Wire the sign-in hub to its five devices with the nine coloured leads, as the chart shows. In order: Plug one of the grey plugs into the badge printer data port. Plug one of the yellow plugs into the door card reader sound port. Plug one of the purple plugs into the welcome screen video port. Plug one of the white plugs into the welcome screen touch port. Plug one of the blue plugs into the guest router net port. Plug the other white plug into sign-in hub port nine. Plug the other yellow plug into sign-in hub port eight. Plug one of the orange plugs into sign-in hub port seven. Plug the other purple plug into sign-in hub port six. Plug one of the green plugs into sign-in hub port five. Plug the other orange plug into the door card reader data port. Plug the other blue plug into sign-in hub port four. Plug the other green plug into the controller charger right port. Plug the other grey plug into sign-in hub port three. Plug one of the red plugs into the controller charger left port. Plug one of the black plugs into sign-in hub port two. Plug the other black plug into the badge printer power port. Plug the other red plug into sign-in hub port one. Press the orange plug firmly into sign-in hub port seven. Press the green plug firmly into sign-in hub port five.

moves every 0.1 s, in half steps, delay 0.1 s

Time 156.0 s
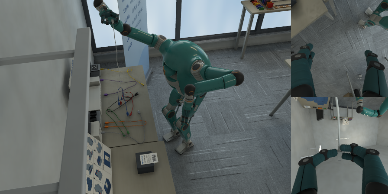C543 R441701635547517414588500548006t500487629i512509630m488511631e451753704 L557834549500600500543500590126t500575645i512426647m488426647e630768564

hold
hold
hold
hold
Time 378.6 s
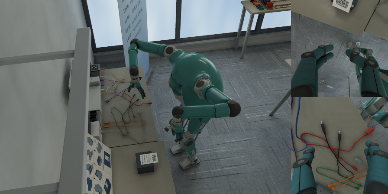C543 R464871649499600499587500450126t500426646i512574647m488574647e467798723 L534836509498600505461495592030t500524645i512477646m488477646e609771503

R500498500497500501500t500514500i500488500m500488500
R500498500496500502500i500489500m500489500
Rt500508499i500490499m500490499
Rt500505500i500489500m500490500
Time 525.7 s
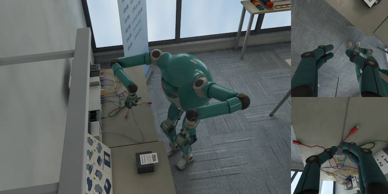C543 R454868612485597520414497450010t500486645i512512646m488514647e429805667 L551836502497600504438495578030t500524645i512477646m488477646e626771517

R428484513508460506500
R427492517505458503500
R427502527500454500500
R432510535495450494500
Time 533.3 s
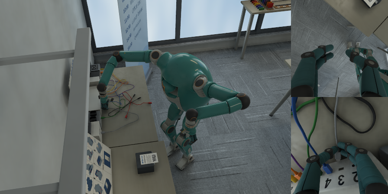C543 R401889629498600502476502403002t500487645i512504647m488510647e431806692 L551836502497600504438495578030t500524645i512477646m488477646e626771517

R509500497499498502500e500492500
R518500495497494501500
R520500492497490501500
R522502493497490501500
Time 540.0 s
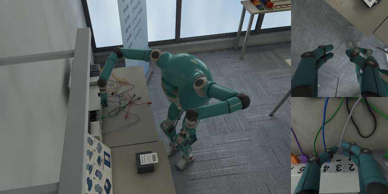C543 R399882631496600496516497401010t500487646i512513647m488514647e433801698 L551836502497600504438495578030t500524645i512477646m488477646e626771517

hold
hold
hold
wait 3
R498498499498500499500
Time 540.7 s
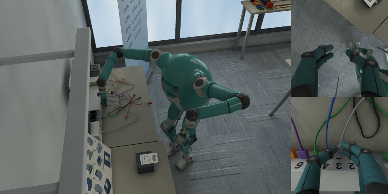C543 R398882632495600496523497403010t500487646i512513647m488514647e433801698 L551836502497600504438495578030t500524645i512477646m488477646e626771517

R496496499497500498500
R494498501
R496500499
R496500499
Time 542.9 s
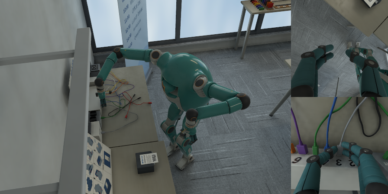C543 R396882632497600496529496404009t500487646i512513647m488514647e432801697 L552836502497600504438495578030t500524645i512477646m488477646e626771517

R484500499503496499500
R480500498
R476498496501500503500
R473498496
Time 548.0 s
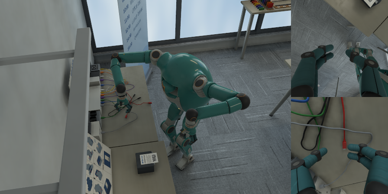C543 R441880606499600493598500479045t500463637i512525631m488525631e429804683 L551836502497600504438495578030t500524645i512477646m488477646e626771517

R511512495t500508495i500496500m500496500
Rt500506498m500497500
Rt500505500
Rt500504500i500500499
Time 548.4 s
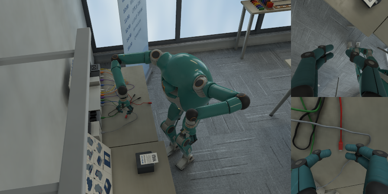C543 R443882605499600494598500483030t500473629i512520630m488520630e429806681 L551836502497600504438495578030t500524645i512477646m488477646e626771517

Rt500504499i500499499m500499499
Rt500503500i500500501m500500501
Rt500501499i500499500m500498499
Rt500504499i500496499m500496499
Rt500501500i500500501m500501500
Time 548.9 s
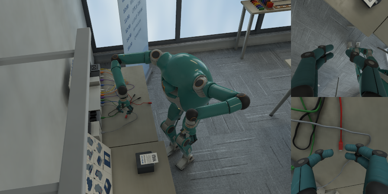C543 R443882605499600494598500482025t500478629i512520630m488520631e429806681 L551836502497600504438495578030t500524645i512477646m488477646e626771517

Ri500501501m500502501
Rt500499501
Ri500501500
hold
hold
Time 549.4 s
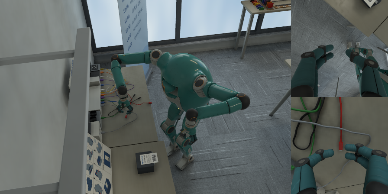C543 R443882605499600494598500482024t500479629i512520631m488520631e429806681 L551836502497600504438495578030t500524645i512477646m488477646e626771517

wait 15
R503528499499508502500e501508496
R504556498499514502500
R503558499
R502544501
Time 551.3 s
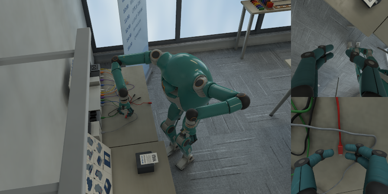C543 R444890605498600493597500476024t500479629i512520631m488520631e430809679 L551836502497600504438495578030t500524645i512477646m488477646e626771517

R502524501
hold
hold
hold
R499504502i500502502
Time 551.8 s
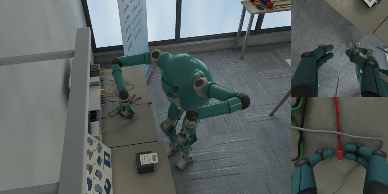C543 R444894605498600493597500476024t500479629i512519630m488520630e430812679 L551836502497600504438495578030t500524645i512477646m488477646e626771517

R499504502500502500500t500504500i500497501m500496500
Rt500505500i500496501m500495500
R499502502500500500500
Rt500503500i500496501m500495500
Rt500503500i500496501m500495500
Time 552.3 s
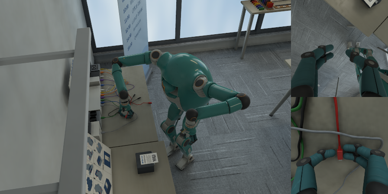C543 R444894605498600493597500476016t500483629i512516630m488516630e430812679 L551836502497600504438495578030t500524645i512477646m488477646e626771517

Ri500496501m500495500
Rt500503500i500496501m500495500
Rt500498500i500496501m500501500
Rt500499500i500501501m500499500
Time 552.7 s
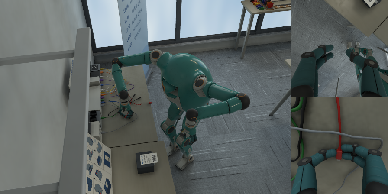C543 R444894605498600493597500476009t500485629i512511630m488511631e430812679 L551836502497600504438495578030t500524645i512477646m488477646e626771517

Rt500502499i500500499m500498499
Rt500506498i500498499m500495498
Rt500508496i500496498m500494497
Rt500506497
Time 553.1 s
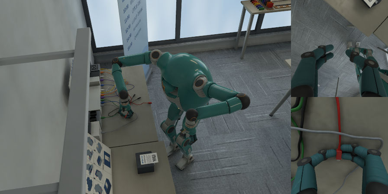C543 R444894605498600493597500476008t500485629i512511629m488511630e430812679 L551836502497600504438495578030t500524645i512477646m488477646e626771517

Rt500506497i500495498m500494497
hold
R499490502
R500476500
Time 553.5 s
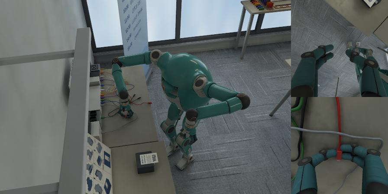C543 R444894605498600493597500476007t500486629i512510629m488511630e430812679 L551836502497600504438495578030t500524645i512477646m488477646e626771517

R499460497
R501454498
R498460499
R500472500
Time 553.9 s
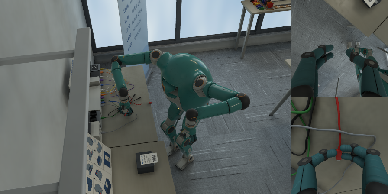C543 R444886605498600493597500476007t500486629i512509629m488511630e430808680 L551836502497600504438495578030t500524645i512477646m488477646e626771517

R500484500
hold
hold
hold
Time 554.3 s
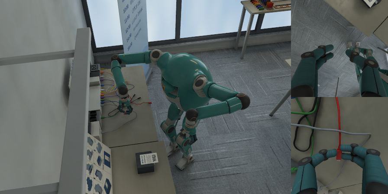C543 R444882605498600493597500476007t500486629i512509629m488511630e429806681 L551836502497600504438495578030t500524645i512477646m488477646e626771517

hold
hold
hold
R493498475500506500500
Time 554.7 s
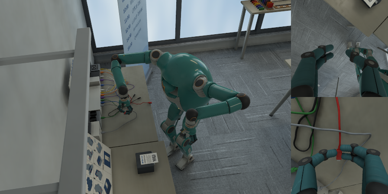C543 R444882605498600493597500476007t500486629i512509629m488511630e429806681 L551836502497600504438495578030t500524645i512477646m488477646e626771517

R485496448500512500500
R482496431503516499500i500496499
R479496425503518499500
R475496424500518500500m500494498
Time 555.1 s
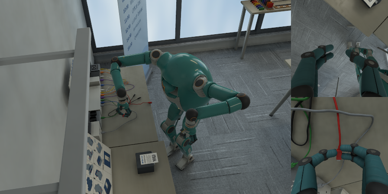C543 R441882596498600494595500468007t500486629i512509629m488511630e429808672 L551836502497600504438495578030t500524645i512477646m488477646e626771517

R470496428500522500500e509502431
R463496438503542499500
R457498450504560501500
R453500472504574501500
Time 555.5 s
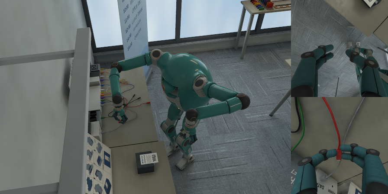C543 R434881580498600496586499449007t500486629i512509630m488511631e431809657 L551836502497600504438495578030t500524645i512477646m488477646e626771517

R451502490504580498500
R445508506502572497500
R440514517501558496500
R434520525499542494500
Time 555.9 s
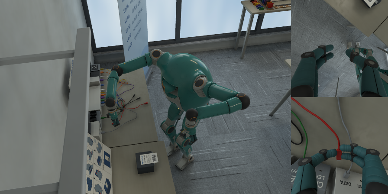C543 R423881577500600500546500411007t500486629i512509630m488511631e433811651 L551836502497600504438495578030t500524645i512477646m488477646e626771517

R436522526498526496500e498506510
R447520517498512499500e501504498
R461512504
R480506498
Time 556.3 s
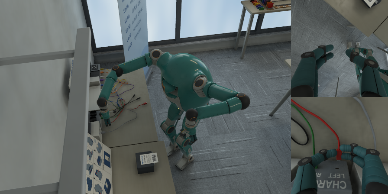C543 R409886582504600498525498403007t500486629i512509630m488511631e433813653 L551836502497600504438495578030t500524645i512477646m488477646e626771517

hold
hold
R500500500
hold
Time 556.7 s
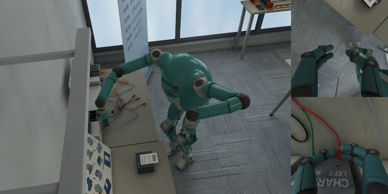C543 R407886582503600498525498403007t500486629i512509630m488511631e433814651 L551836502497600504438495578030t500524645i512477646m488477646e626771517

hold
hold
hold
R488494499498502496500t500508497i500496498m500493497
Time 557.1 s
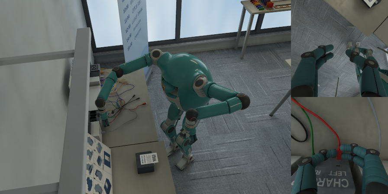C543 R407886582503600498525498403007t500486629i512509630m488511631e433814651 L551836502497600504438495578030t500524645i512477646m488477646e626771517

R480490498495506494500t500511494i500493496m500490495
R484494499t500512493i500492496m500489494
R491502499
R494506498498500503500
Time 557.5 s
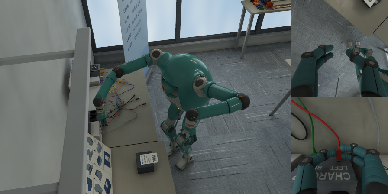C543 R404885582506600496522495403006t500487629i512509630m488511631e433814651 L551836502497600504438495578030t500524645i512477646m488477646e626771517

R494506498498500506500
R493504500499500509500
R491502499499500509500
R488498499497500508500
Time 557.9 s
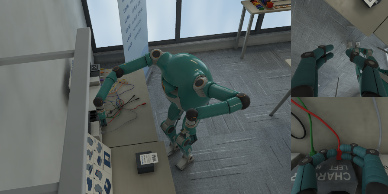C543 R403886581502600495523494403006t500487629i512509630m488511631e433814652 L552836502497600504438495578030t500524645i512477646m488477646e626771517

R487496498497500508500
R482496497
R480496498
R476496496
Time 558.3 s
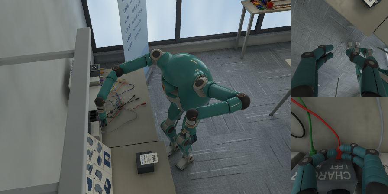C543 R402886581498600493523494403006t500486630i512509630m488510631e433813653 L552836502497600504438495578030t500524645i512477646m488477646e626771517

R478498497
R478498497
hold
hold
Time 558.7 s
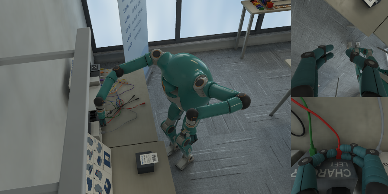C543 R401885581498600494523494403006t500486630i512509630m488510631e433814652 L552836502496600504438495578030t500524645i512477646m488477646e626771517

hold
hold
hold
hold
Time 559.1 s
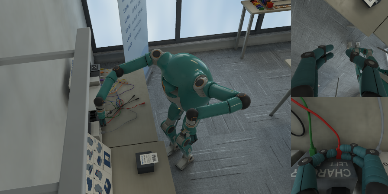C543 R401885581498600494523494403006t500486630i512509630m488510631e433814652 L552836502496600504438495578030t500524645i512477646m488477646e626771517

hold
hold
hold
hold
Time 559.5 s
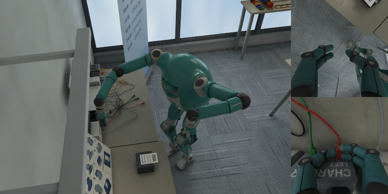C543 R401885581498600494523494403006t500486630i512509630m488510631e433814652 L552836502496600504438495578030t500524645i512477646m488477646e626771517

hold
R488498499
R499498502t500507495i500497497m500495496
R500500500t500500499i500504500m500503499
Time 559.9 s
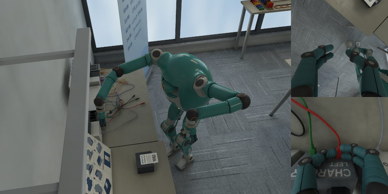C543 R401885581497600493523494403006t500486630i512509630m488510631e433813652 L552836502497600504438495578030t500524645i512477646m488477646e626771517

R500500500t500495500i500509501m500507500
Ri500509502m500507500
R503498499t500495500i500507501
R504494501t500498500i500502500m500502500
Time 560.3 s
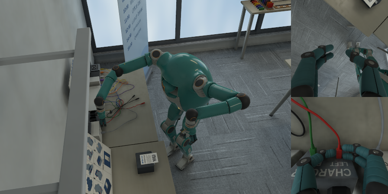C543 R401885581497600493523494403016t500483630i512515630m488516631e432813653 L551836502497600504438495578030t500524645i512477646m488477646e626771517

R505484503t500499500i500502500m500502500
R515470510i500501500m500501500
R526458518503500499500
R529454532504500501500e488466538
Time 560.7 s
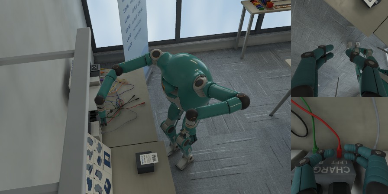C543 R403882582497600493523494403021t500480630i512519631m488518631e432811656 L551836502497600504438495578030t500524645i512477646m488477646e626771517

R529454542507500500500e489464541
R524462543507500500500
R518476534507500500500
R509486518
